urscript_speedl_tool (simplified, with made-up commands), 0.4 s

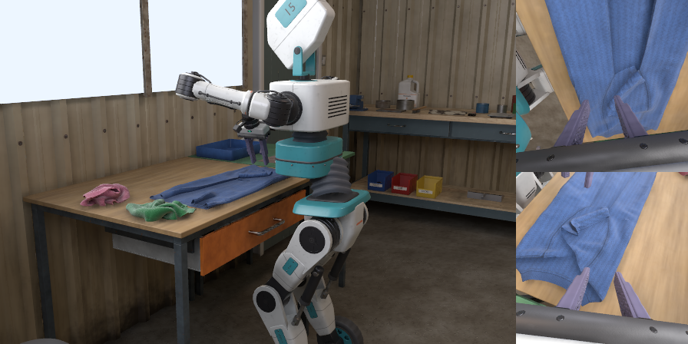R -12 412 2306, -24 85 -47, -95 -10 29, 49. L 8 409 2053, 19 93 32, -86 0 52, 49. Base. Camera 1303, 0 22 98, 100 0 0

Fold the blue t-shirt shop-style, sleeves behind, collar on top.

right: speedl(in_tool([-0.056, 0.028, -0.010, -0.12, 0.30, 0.54]), a=5)
right: rq_move(157)
left: speedl(in_tool([-0.160, -0.064, 0.075, 0.00, -0.21, 0.02]), a=5)
left: rq_move(157)
set_base([0.000, 0.000, 0.000])
